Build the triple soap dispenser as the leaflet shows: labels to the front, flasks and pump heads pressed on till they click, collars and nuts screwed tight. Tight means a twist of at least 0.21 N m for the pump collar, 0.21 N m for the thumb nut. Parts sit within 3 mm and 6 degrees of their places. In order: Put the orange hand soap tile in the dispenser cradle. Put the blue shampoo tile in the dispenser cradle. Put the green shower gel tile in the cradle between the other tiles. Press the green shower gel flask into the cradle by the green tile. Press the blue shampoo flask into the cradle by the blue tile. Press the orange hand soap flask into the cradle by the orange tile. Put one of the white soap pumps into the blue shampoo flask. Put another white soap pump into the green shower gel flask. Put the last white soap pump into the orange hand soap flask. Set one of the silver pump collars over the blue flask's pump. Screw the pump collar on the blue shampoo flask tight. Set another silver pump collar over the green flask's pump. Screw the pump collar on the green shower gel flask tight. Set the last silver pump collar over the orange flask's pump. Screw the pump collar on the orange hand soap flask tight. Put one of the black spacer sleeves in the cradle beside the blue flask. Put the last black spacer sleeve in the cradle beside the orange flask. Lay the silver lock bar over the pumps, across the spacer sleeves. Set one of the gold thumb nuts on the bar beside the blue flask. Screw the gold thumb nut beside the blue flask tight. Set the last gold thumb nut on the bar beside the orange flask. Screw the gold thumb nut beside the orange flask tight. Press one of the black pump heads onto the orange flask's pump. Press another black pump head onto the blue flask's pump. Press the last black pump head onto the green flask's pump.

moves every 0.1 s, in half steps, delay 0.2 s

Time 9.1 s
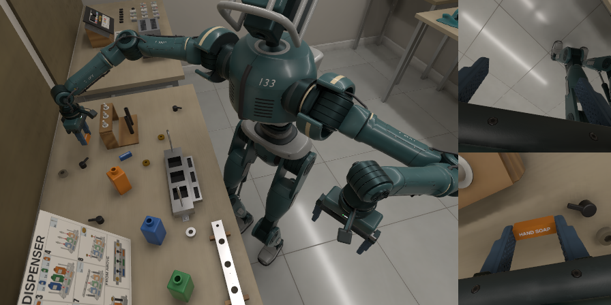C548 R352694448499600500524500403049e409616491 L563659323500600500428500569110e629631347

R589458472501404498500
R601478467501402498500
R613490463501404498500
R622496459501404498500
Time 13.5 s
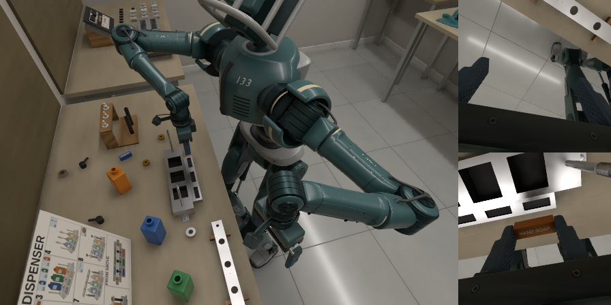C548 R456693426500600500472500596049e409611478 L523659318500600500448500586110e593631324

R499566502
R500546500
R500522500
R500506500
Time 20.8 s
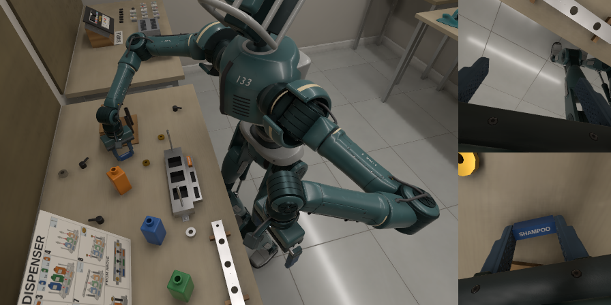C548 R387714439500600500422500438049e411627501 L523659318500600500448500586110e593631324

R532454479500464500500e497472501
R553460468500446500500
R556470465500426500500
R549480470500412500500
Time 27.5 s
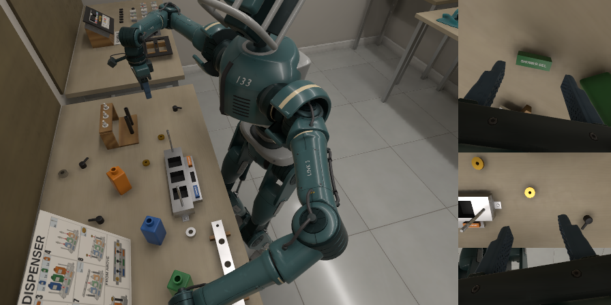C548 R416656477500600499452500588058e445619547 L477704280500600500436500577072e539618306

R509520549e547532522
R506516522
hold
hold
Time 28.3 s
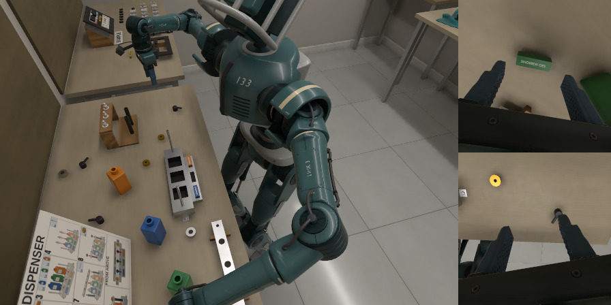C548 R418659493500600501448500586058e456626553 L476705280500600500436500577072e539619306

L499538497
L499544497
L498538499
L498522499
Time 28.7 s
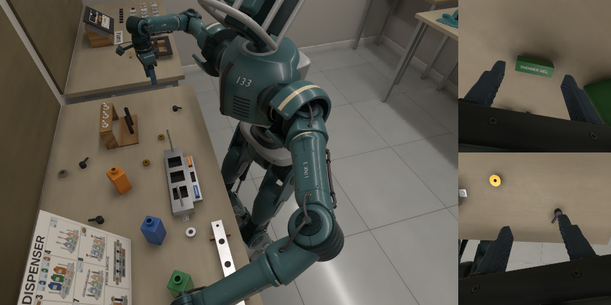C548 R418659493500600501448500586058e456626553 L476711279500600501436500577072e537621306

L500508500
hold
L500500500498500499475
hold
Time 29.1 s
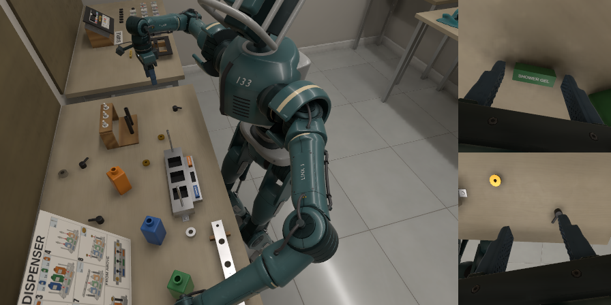C548 R418659493500600501448500586058e456626553 L476714279500600500436500577072e536623306

hold
hold
hold
hold
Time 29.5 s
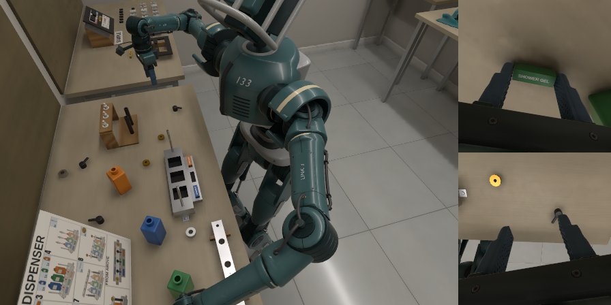C548 R418659493500600501448500586058e456626553 L476714279501600500436501577049e536623306

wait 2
L500480500
L499454502
L500422509500504500500
L499400522500506500500e535454499
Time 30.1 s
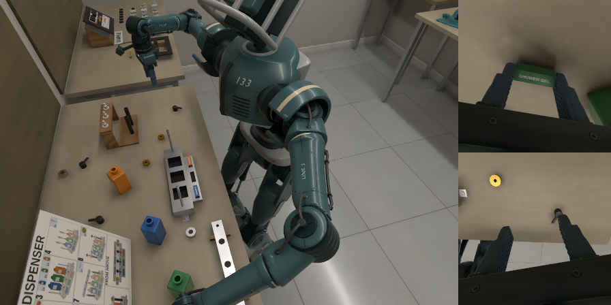C548 R418659493500600501448500586058e456626553 L476709279500600500436501577049e538621306

L494390547500506500500e534448501
L491396573500508500500
L489416597500510500500
L488436615503512499500
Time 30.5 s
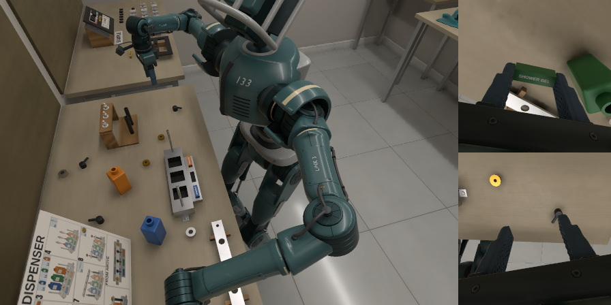C548 R418659493500600501448500586058e456625553 L475687289500600499440501580049e545611306

L487458626503510499500
L484472634501510498500e477478503
L485480636501510498500e463476504
L485482636502510501500e452476507
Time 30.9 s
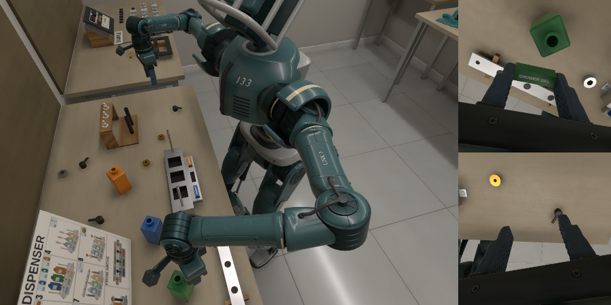C548 R418659493500600501448500586058e456625553 L472677315500600499447501585049e545607307

L485484636502510501500
L485482636501510498500
L483482635501508498500
L483482635503508499500e409470531
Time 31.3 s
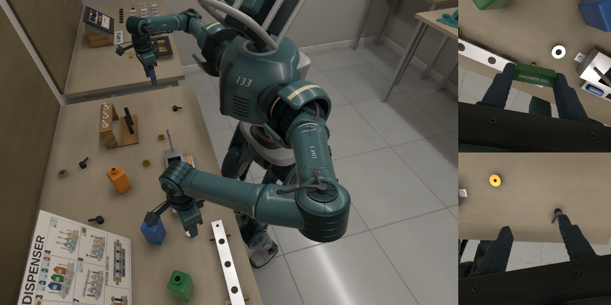C548 R418659493500600501448500586058e456625553 L469673344500600499453501588049e532601309

L484484634503510499500e407466539
L484484634502510501500e399470553
L485490636502510501500e398476562
L484500634502510501500
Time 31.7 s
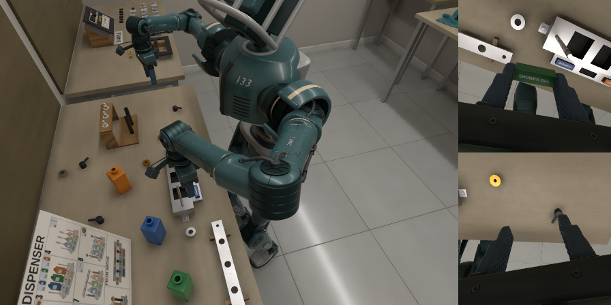C548 R418659493500600501448500586058e456625553 L465669372500600499459501591049e512594318

L486526627503512499500
L487554617503512499500
L488588590502510501500
L491612561502508501500e434558564
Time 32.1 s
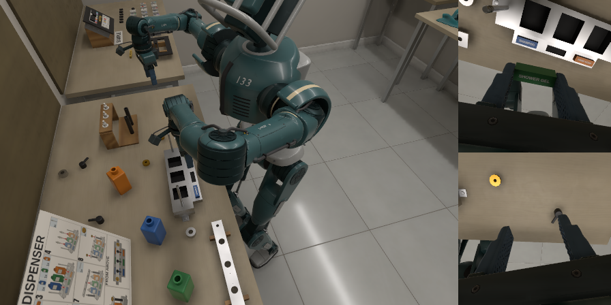C548 R418659493500600501448500586058e456625553 L462674399501600500467501594049e490595334

L496620532502506501500
L498616512502506501500
L499590502
L501560498500502500500
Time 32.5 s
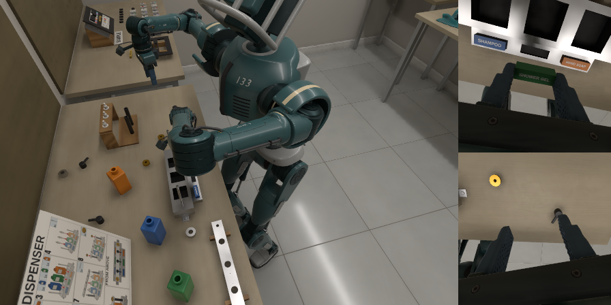C548 R418659493500600501448500586058e456626553 L461698408500600500472500596049e478609344

L501530498
hold
hold
hold
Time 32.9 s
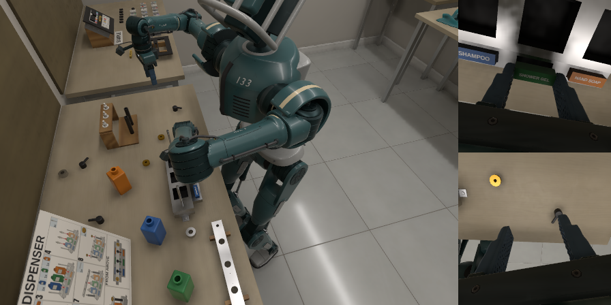C548 R418659493500600501448500586058e456626553 L461707408501600500473500596049e477614346

L497508498499502502500
L497518498
L498522499
L498520499
hold
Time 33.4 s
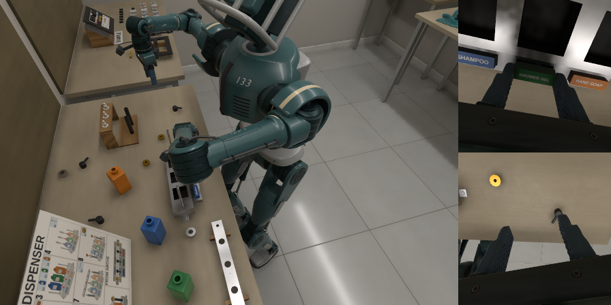C548 R418659493500600501448500586058e456626553 L460709408500600499474500597049e477616346

L500504500
hold
hold
L500502500500500500509
hold
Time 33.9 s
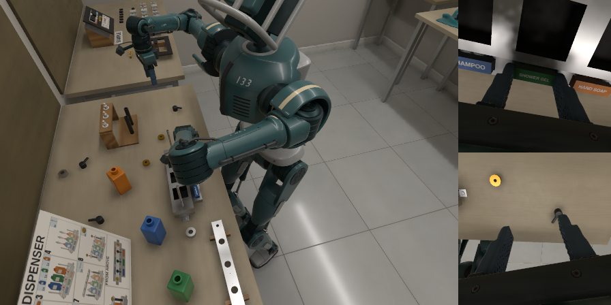C548 R418659493500600501448500586058e456626553 L460711408500600499474501596049e477617346

hold
hold
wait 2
L501480498500498500500
L501456498500492500518
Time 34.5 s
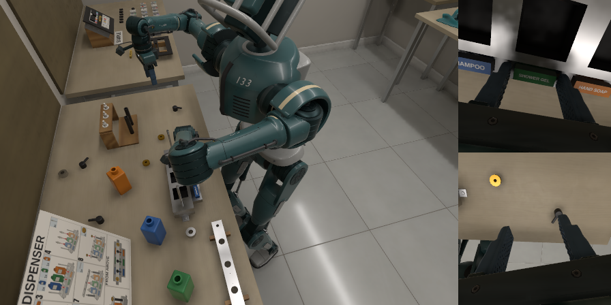C548 R418659493500600501448500586058e456626553 L460711408500600499474501596058e477617346

L499424493500478500500
L499400481500462500500
L499390456500448500500e544426454
L501396434500438500500e562430439
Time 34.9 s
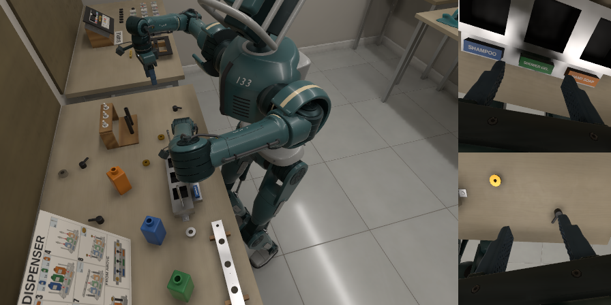C548 R418659493500600501448500586058e456626553 L460696406499600499459500591076e480608342

L502416411500424500500e578440431
L503436394500414500500
L502456379499414497500
L501470372499416497500
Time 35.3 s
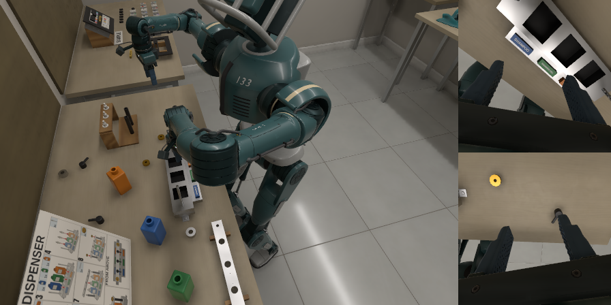C548 R418659493501600501448500586058e456625553 L461677388499600500417499556076e496595328

L501478368498420499500
L502482366499422502500
L502484366500424500500e587502464
L501484368498424499500e574502475
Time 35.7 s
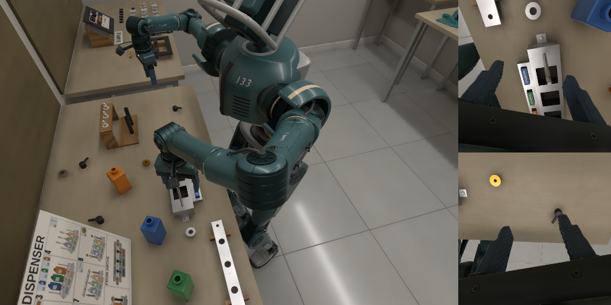C548 R418659493500600500448500586058e456625553 L461671360499600500400499498076e518595315

L501486368498422499500e564506481
L500488369498420499500e552508486
L500496374498414499500e538510489
L501506384498414499500e526514491
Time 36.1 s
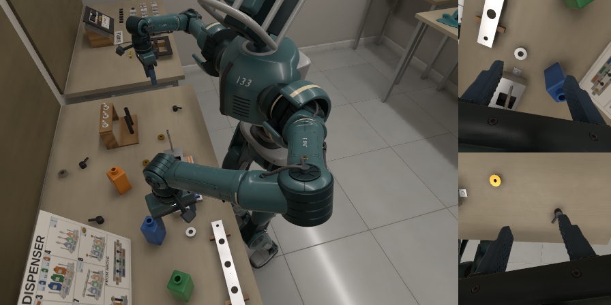C548 R418659493500600500448500586058e456625553 L462668331500600500418500443076e532596310

L501528397497426501500e515526490
L500546415497442501500e506536490
L500552447500462500500
L499546477500478500500
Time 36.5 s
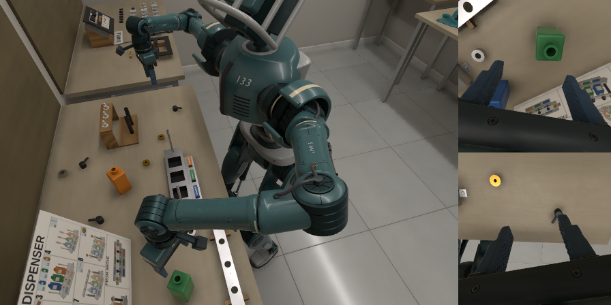C548 R418659493500600501448500586058e456625553 L463673309500600500460500408076e536601308

L498528495497490501500
hold
hold
hold
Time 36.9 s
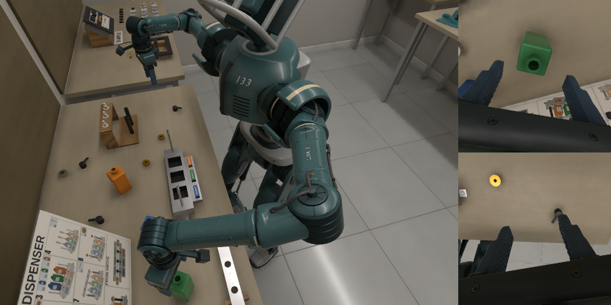C548 R418659493500600501448500586058e456625553 L463680306500600499471499404076e535604308

L499516502502502501500
L499532502
L500542500500502500500
L499544502500502500500
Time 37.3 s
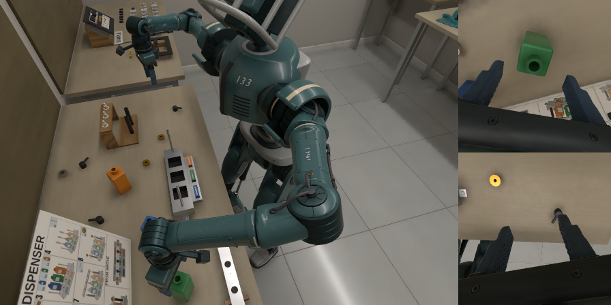C548 R418659493500600501448500586058e456625553 L463683306500600500470500405076e534606308

L499544502
L500542500
L500540500
L500534500
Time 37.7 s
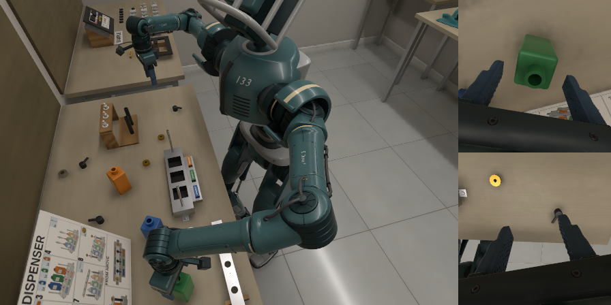C548 R418659493500600501448500586058e456625553 L463692306500600500469500405076e532609307

L500520500
hold
hold
L502500501500500500466
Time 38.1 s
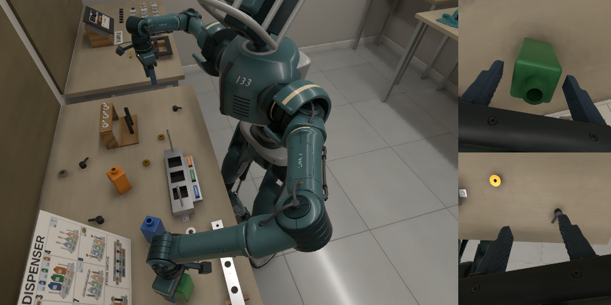C548 R418659493500600501448500586058e456625553 L462697306500600500469500405076e531611307

hold
hold
hold
hold
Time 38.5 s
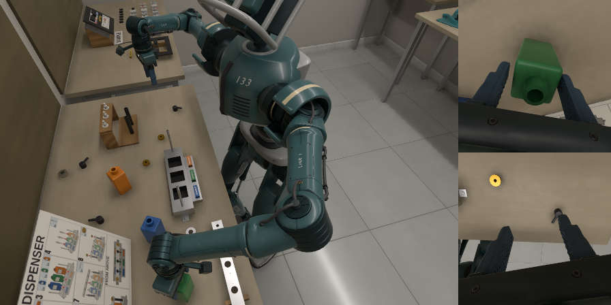C548 R418659493500600501448500586058e456625553 L463697306500600500469500405053e531611307

hold
hold
L500500500500500500492
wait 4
L500480500500504500500
L500454500500510500500
L498420508500522500500e512466502
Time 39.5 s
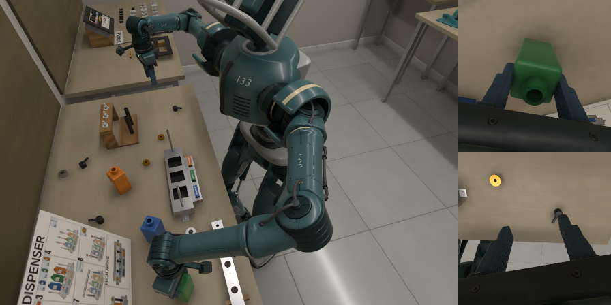C548 R418659493500600501448500586058e456625553 L463697306500600500469500405049e532611307

L496398523500534500500e513456505
L492388546500548500500e509454508
L489392568500558500500
L486406591500570500500
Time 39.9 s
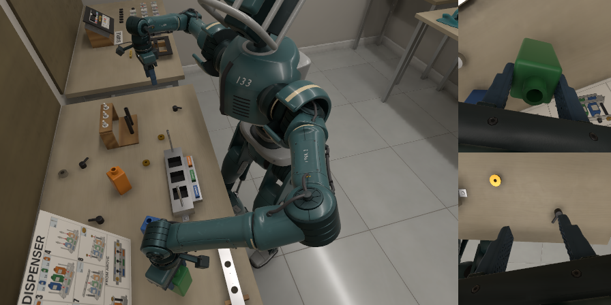C548 R418659493500600501448500586058e456625553 L462679309499600500451500413049e535603308

L482424609501578498500
L481446620501578498500
L479458626500574500500e445466524
L481466632502570501500e437466531
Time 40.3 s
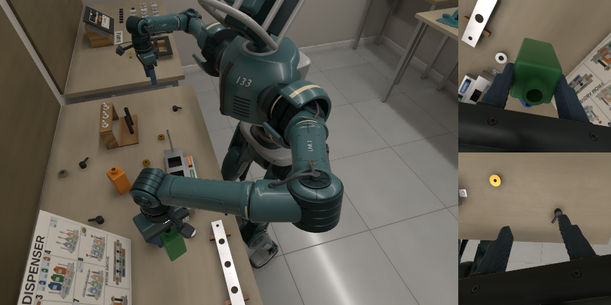C548 R418659493500600501448500586058e456625553 L459660330500600500413500450049e529595311

L481468632502568501500e432470535
L480470629502566501500e426476541
L479470631501568498500e421478550
L479476631501572498500e419482558
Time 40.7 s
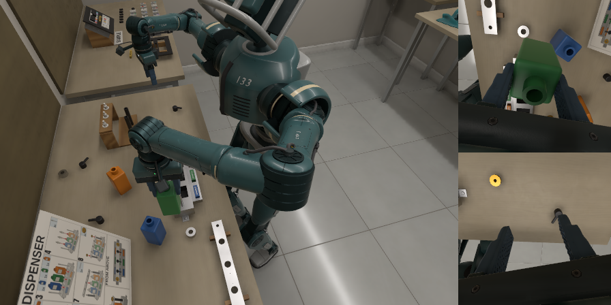C548 R418659493500600501448500586058e456625553 L454652358500600500400500501049e515588319

L478484632502576501500e418490564
L479510626502584501500e418506564
L483540612502586501500e419526562
L486578586502576501500e430542550
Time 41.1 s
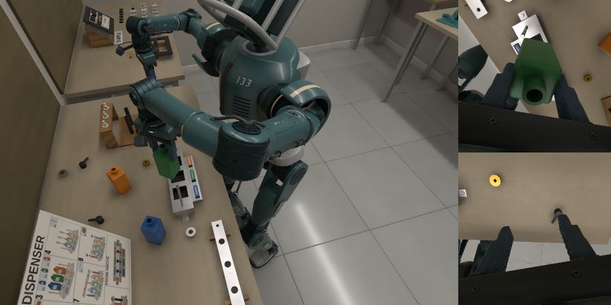C548 R418659493500600501448500586058e456626553 L449648386500600500416500554049e496586332

R500500500 L491608561502562501500
L496620532502550501500
L498614512502540501500
L501590503500528500500
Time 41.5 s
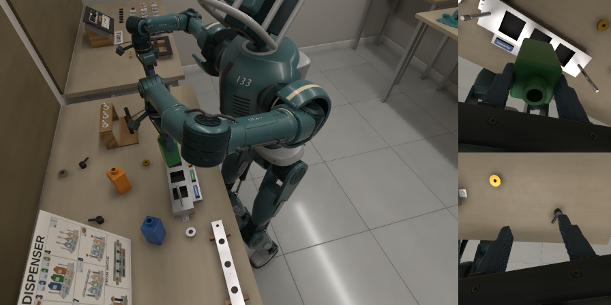C548 R418659493500600501448500586058e456625553 L447667403500600500455500589049e483598341

L500558500500518500500
L500528500
hold
hold
